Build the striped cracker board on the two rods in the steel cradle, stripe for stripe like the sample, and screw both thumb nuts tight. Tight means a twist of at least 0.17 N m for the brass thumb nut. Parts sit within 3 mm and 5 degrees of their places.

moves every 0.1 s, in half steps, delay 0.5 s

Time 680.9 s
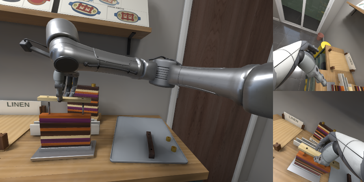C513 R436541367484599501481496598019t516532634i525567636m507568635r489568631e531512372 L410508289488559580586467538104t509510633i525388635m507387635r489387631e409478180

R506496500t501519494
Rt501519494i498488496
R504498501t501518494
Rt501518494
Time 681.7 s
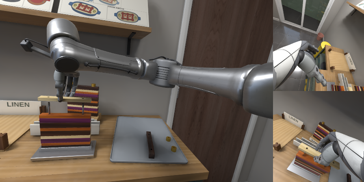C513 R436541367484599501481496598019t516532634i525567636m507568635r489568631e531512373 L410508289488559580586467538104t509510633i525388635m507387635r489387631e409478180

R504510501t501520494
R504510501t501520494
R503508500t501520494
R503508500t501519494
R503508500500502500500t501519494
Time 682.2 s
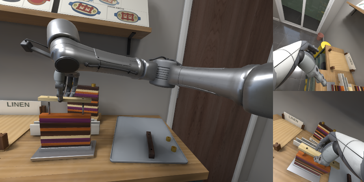C513 R436541367483599501481495598019t516532634i525567636m507568635r489568631e532512373 L410508289488559580586467538104t509510633i525388635m507387635r489387631e409478180

R504510498500504500500t501519494
R504510498t501519494
R504508498t500519494
R503508500500498500500t500519494
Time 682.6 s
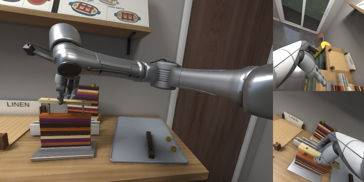C513 R436544367482598501481496598019t516532634i525567636m507568635r489568631e532514373 L410508289488559580586467538104t509510633i525388635m507387635r489387631e409478180

R503508500500494500500t500519494
R504508501t500519494
R506508500t500519494
Rt500519494
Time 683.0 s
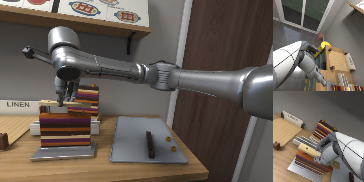C513 R436546367482598501483496598019t516532634i525567636m507568635r489568631e532515373 L410508289488559580586467538104t509510633i525388635m507387635r489387631e409478180

R503500500t500519494
Rt500519494
Rt500519494
R503500500499500501500t500519494
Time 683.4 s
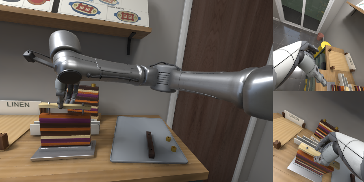C513 R436549367482598501480496598019t516532634i525567636m507568635r489568631e533517373 L410508289488559580586467538104t509510633i525388635m507387635r489387631e409478180

R501514501496500499500t500519494
R500528503493502493500t500514496i499491497m500498500r500497499
R501530501t500505499i500497499m500499500r500499500
R503522500497500497500t500499500i500501500m500501500r500501500
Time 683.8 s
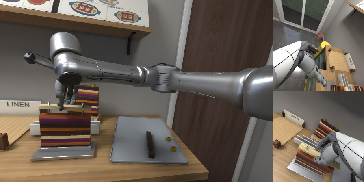C513 R436549367482598501480496598019t516532634i525567636m507568635r489568631e533517373 L410508289488559580586467538104t509510633i525388635m507387635r489387631e409478180

R503510500
R504502501i500501500m500501500r500501500
Rt500499500i500501500m500501500r500501500
Rt500498500i500503500m500503500r500503500
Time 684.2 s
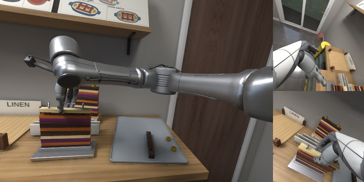C513 R436554367485599497481500598020t515532634i525567636m507568635r489568631e532519373 L410508289488559580586467538104t509510633i525388635m507387635r489387631e409478180

R503498500t499496500i500504500m500504500r500504500
Rm500503500
R503492500t500499500i500503500r500503500e496492499
R503468500m500501500e497480500
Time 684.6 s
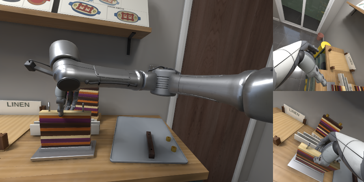C513 R436556367485599497480501598023t515530634i525569636m507569635r489569631e533520373 L410508289488559580586467537104t509510633i525388635m507387635r489387631e409478180

R506440500m500501500r500502500e494466500
R517420502500496500500m500501500e507456507
R533416505500490500500
R566444510500480500500
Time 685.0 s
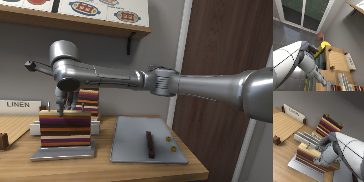C513 R436555367485599497480501598030t515527634i525573636m507573635r489573631e532520373 L410508289488559580586467538104t509510633i525388635m507387635r489387631e409478180

R597476517500472500500
R615496522500466500500t500499500
R616502520500464500500e637502536
R614506519499464499500
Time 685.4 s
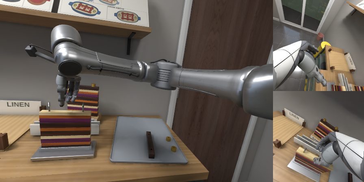C513 R439541367485599496477500597031t515527634i525574636m507574635r489575631e535512374 L410508289488559580586466537104t509510633i525388635m507387635r489387631e409478180

R613508518500464497500
R612512519500464497500
R612516519499464499500
R612522519499464499500
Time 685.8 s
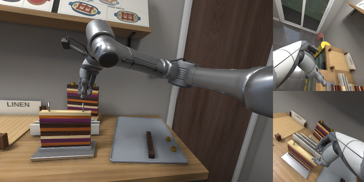C513 R457538371486599495459499591031t515527634i525574636m507574635r489575631e552512381 L410508289488559580587467537104t509510633i525388635m507387635r489387631e409478181

R612524519499466499500
R610528518499466499500e643456454
R609530516500466500500e633442441
R606536517500466500500e618432434
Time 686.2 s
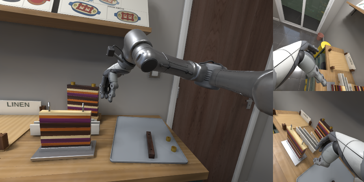C513 R480540374488599492437499578032t515526634i525574636m507574635r489575631e582511384 L410508289488559580586467537104t509510633i525388635m507387635r489387631e409478180

R600544517500466500500
R587556516499464499500
R573566514499462499500
R550578510500462500500
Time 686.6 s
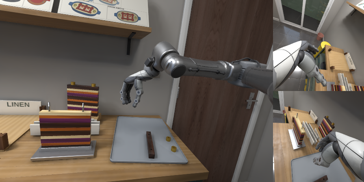C513 R505547378492599489418499557032t515526634i525574636m507574635r489575631e620502374 L411508290488559580587467537104t509510633i525388635m507387635r489387631e409478180

R530586505500462500500
R516598501501464499500
R506600500501468499500
R503586497501476499500
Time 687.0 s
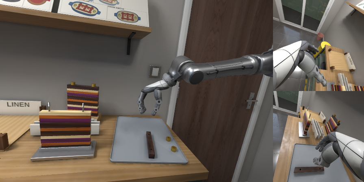C513 R523558381495599488406500534032t515526634i525574636m507574635r489575631e635490363 L411508289488559580587467537104t509510633i525388635m507387635r489387631e409478181

R500560497500484500500
R501534496
R500514497501496499500
R501506499
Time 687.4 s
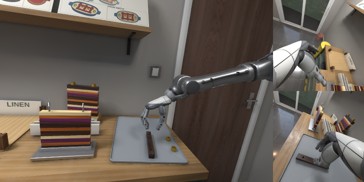C513 R528578382499599487400500509032t515526634i525574636m507574635r489575631e633498366 L410508290488559580586467538104t509510633i525388635m507387635r489387631e409478181

hold
R501500499
hold
hold
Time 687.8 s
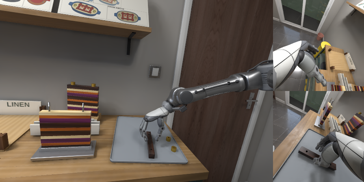C513 R528587382500599487400500501032t515526634i525574636m507574635r489575631e631504368 L411508290488559580587467538104t509510633i525388635m507387635r489387631e409478181

hold
R500498497
R498498496
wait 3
R501512499
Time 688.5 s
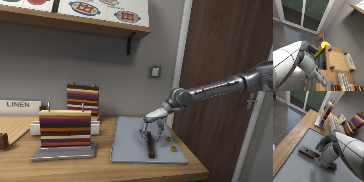C513 R528587382500599487400500501032t515526634i525574636m507574635r489575631e631505368 L411508290488559580586467538104t509510633i525388635m507387635r489387631e409478181

R501526499501500501500
R500530497
R500526497
R500516497
hold
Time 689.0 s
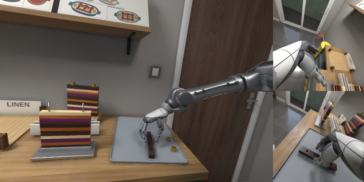C513 R527588382500599487400500501032t515526634i525574636m507574635r489575631e631505369 L411508290488559580586467538104t509510633i525388635m507387635r489387631e409478181

hold
Rt500502500i500497499m500499500r500498500
Rt501505500i500494499m500496500r500495500
Ri500494500
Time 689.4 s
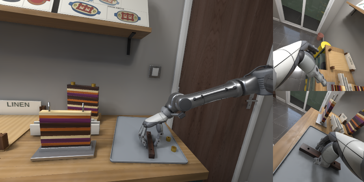C513 R527594382500599488400500501032t515526634i525574636m507574635r489575631e630509369 L411508290488559580586467538104t509510633i525388635m507387635r489387631e409478181

Rt501504500m500495500r500495500
Rt501504500i500496500m500495500r500495500
Rt500501500i500499500m500501500r500495500
Rt501512497i499493498m500498499r500496500
Rt502524492i498487496m500496498r500496499
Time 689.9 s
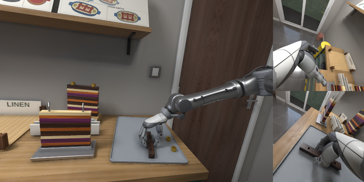C513 R527594382500599488400500501024t515530634i525569635m507571635r489571631e630509369 L411508290488559580586467538104t509510633i525388635m507387635r489387631e409478181

Rt503528489i498485494m500493497r500495498
Rt502525491m499495498
Rt502525492i498484495m499493498
Rt502524492
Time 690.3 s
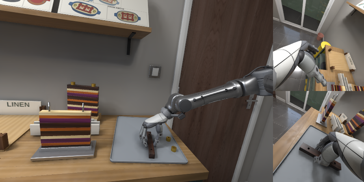C513 R527594382500599488400500501022t515530634i525568636m507569635r489567632e630509369 L411508290488559580586467538104t509510633i525388635m507387635r489387631e409478181

Rt502524492i498485495m500494498r500496499
R501492499t502521493i498487495m500496498
R501468499t501519494i499488496m500496499r500497499
R500442497500504500500t501518495i499489497m500497499
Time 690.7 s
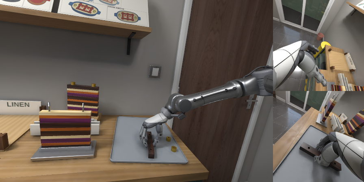C513 R527594382500599488400500501019t516533634i525567635m506568634r489567631e630509369 L411508290488559580586467538104t509510633i525388635m507387635r489387631e409478181

R490440496500516500500t501517495
R476448494499528501500t501517495i498490497
R450446487500534503500t501516495
R428438484500534503500t501515496m500497499
